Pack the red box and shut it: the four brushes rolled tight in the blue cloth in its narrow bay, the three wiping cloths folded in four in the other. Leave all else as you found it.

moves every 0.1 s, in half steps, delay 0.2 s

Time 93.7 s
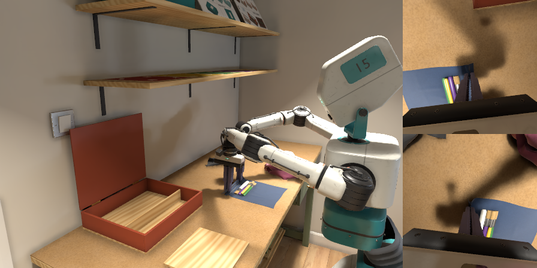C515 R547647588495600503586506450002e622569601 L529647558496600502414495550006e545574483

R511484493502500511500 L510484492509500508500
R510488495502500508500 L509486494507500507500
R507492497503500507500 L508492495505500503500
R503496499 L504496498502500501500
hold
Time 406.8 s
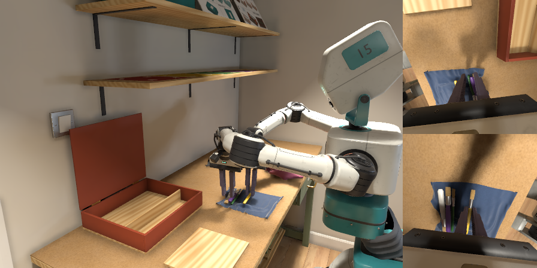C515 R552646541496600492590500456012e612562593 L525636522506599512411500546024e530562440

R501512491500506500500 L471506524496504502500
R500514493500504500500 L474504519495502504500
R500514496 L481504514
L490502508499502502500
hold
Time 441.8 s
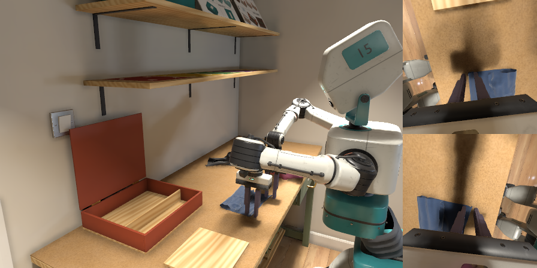C515 R576650544498600501586502450024e621559600 L548650506498600502414497550024e530563435

hold
R500502500500500500495 L500508500498500499495
R497502501 L499506502
R496502502 L496506502
R495502504 L494506501
R495504504500500500495 L494506501
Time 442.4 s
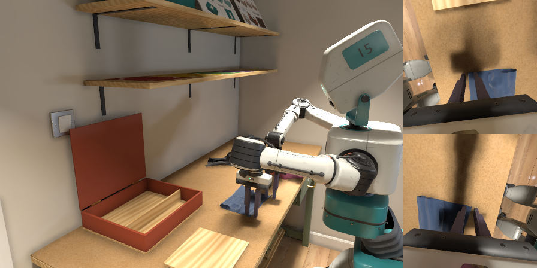C515 R575650544498600501586502450024e620559600 L548650506497600501414497550024e530563436

R495504504 L496506502501500498495
R495504504500500500496 L493506503
R493504503 L494506501500500500495
R493504503500500500497 L493506503
R495506504 L496506502500500500497
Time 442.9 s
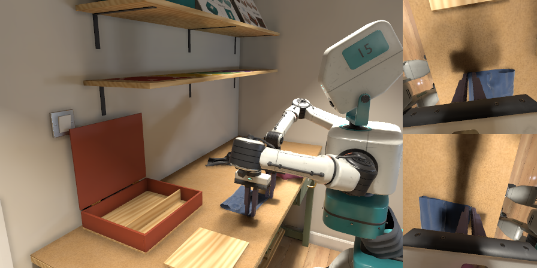C515 R574650545498600501587503450009e620560600 L547650507498600502414497550014e530563435

R496506502500500500497 L496506502
L497506501498500499497
hold
R499504502500500500505
hold
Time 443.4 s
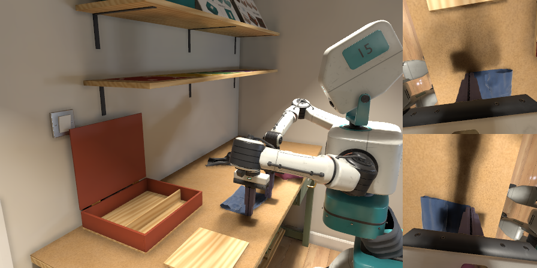C515 R573650545498600501587503450002e620560600 L546650507497600502414497550002e530563436

hold
R499506502 L498504499500500500505
hold
hold
hold
hold
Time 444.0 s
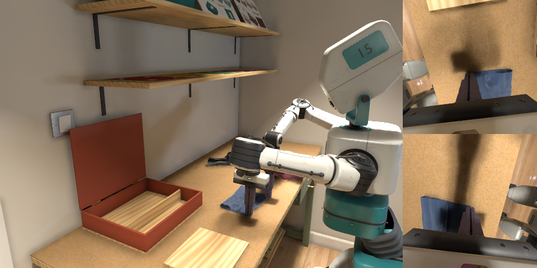C515 R573650545498600501587503450002e620560600 L546650507498600502414497550002e530563436

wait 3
R498502503499500497500 L498502499
R497496505 L497498501
R495488504 L496492502499500497500
R494480506498500499500 L496486502
R494478506 L496484502499498497500
R496480507499500497500 L496484502497498498500
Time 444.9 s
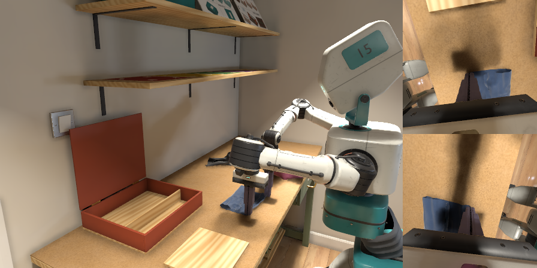C515 R573648546499600501587501450002e620560600 L545649508499600501414498551002e530563436

R494482506 L494484501
R494482506 L493484503
R491482506 L492486505
R489482507 L492486505
R489482507 L492488505
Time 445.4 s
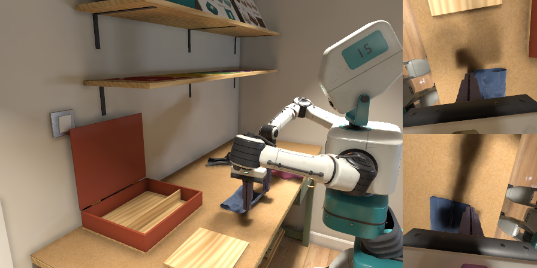C515 R571643548500600500587500450002e622558600 L544644509500600500413500550002e530562436

R491482506 L491488504
R491482506 L491486504
R489482507 L492486505
R487484509 L490488505
R486486508 L490490505
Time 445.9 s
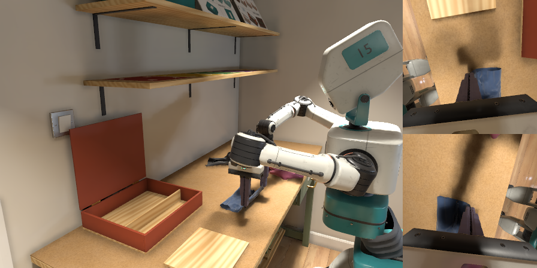C515 R568638549500600500587500450002e622557600 L541641510500600500413500550002e530561437

R486488508 L487490506
R485488509e497492493 L487490506500500500500
R485488509e497492493 L489492507
R485486509e496496495 L489492507
R485486509e498496496 L489490507
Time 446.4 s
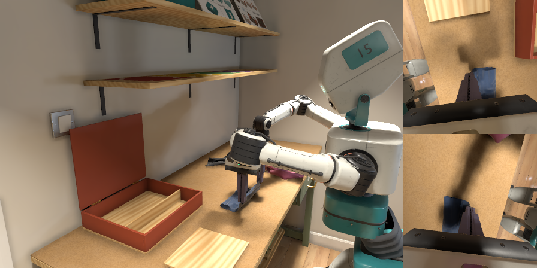C515 R564634552500600500587500450002e621555599 L538638512500600500413500550002e531560437

R485488509 L489490507
R485490509 L487492506
R485490509 L487492506
R484492511 L486494508e502492508
R481496512 L486496508
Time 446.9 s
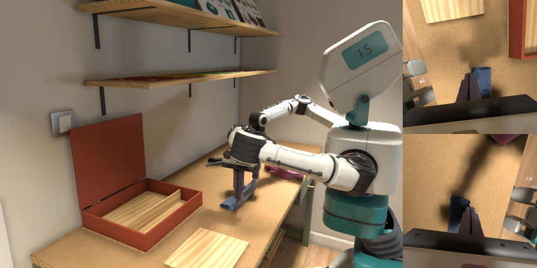C515 R560631554500600500587500450002e620555598 L535635514500600500413500550002e531559439

R481498512 L486498508
R481498512 L486498508
R481496512 L485496509
R482496510 L486498508
R482496510 L486498508
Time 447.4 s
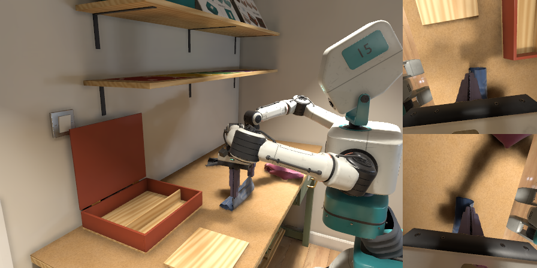C515 R555629557500600500587500450002e618555596 L531634516500600500413500550002e531559441

R481498512 L486498508
R483502513 L486500508
R484506511 L486504508
R482506510 L486504508
R481506512 L486504508
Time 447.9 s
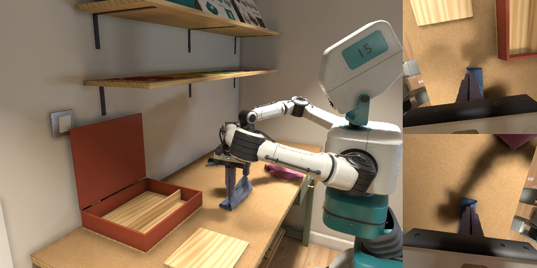C515 R550629560501600500587499450002e616556595 L527634518500600500413500550002e531559443

R481506512 L484504506
R482508510 L484504506
R484508511e491502492 L485504509
R484506511e492498490 L486504508
R485504509 L490504505
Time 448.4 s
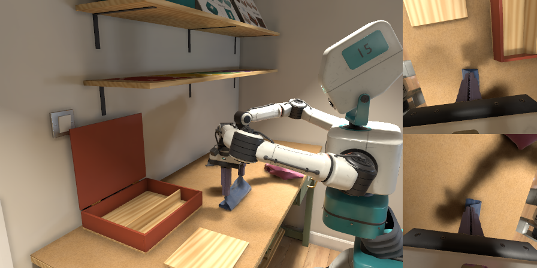C515 R545631563501600500587499450002e613559593 L523635520500600500413500550002e531561445

R490504505 L491504504
R495502504
hold
hold
hold
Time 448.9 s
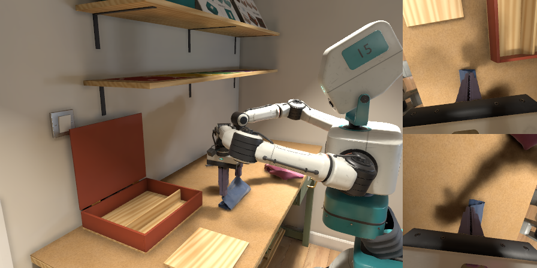C515 R542632564500600500587500450002e612559591 L521636522500600500413500550002e531562447

R496500502 L496500502
R492502505 L493500503
R490504505502500501500 L490500505502500501500
R487506506 L489500507
R485506509502500504500 L486502508501500503500
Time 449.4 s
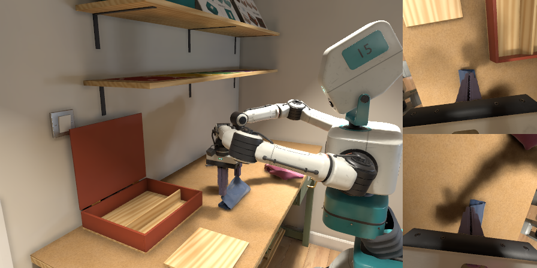C515 R541633565500600500587500450002e611560591 L520636522500600500413500550002e531562448

R485506509 L486502508e504492509
R486504508501500503500 L487500509501502503500e503494507
R486504508501500503500 L487500509502502504500
R484506506502500504500 L486504508502500504500
R483506508502500504500 L486504508502500504500
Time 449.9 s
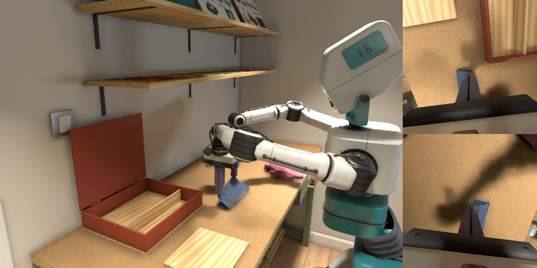C515 R537634567498600501587503450002e610561590 L517636524498600501414498551002e531561450

R485506509502500504500 L486504508502500504500
R486508508502500504500 L486504508502500504500
R486508508502500504500 L486504508502500504500
R487506509502500504500 L487504509502500504500
R489506507 L491504506
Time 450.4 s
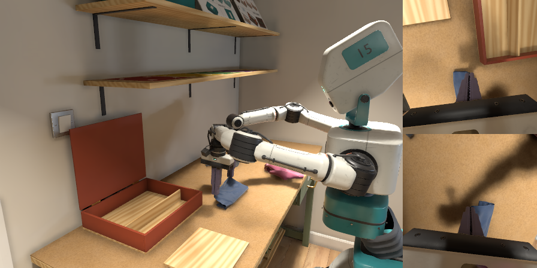C515 R533636569495600503586506450002e608562589 L513637526495600503414494550002e531563451

R491504506501500503500 L492504505501500503500
hold
hold
R500500500
hold
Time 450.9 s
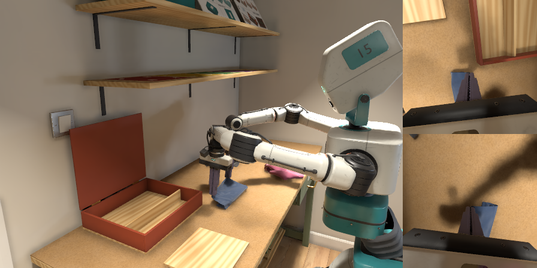C515 R531637571492600504586509450002e608564588 L511638528493600504414491550002e531563452

hold
R497502501 L497500501
R493504503502500501500 L496502502501500503500
R492506505502500504500 L492506505502500504500
R490508505502500504500 L491508506502500504500
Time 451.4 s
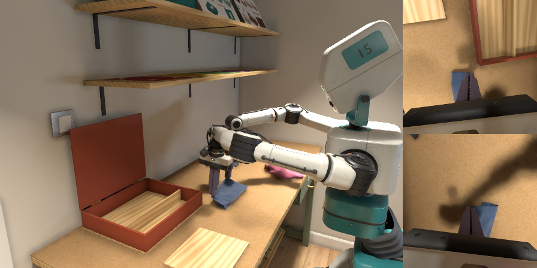C515 R530637571492600504586509450002e608564588 L510638528492600504414491550002e531563452

R489508507502500504500 L491508506502500504500
R489508507502500504500 L490508505502500504500
R489508507502500504500 L490508505502500504500
R489510507502500504500 L490506505502498504500
R489510507504500505500 L490506505504498505500
